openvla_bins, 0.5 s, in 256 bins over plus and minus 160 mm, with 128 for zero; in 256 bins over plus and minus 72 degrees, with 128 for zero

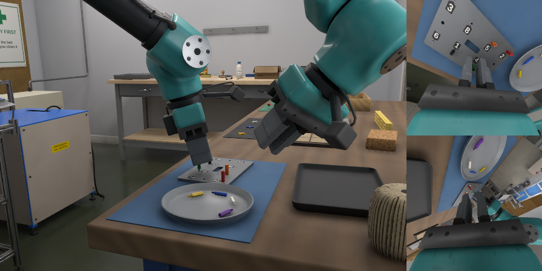R 98 3 518, -59 65 47, -79 -37 -48, 14. L -4 39 678, 27 94 22, 5 21 -98, 12. Camera 224, -2 -98 -22

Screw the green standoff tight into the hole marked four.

128 128 128 128 128 128 37 125 131 129 115 43 131 33
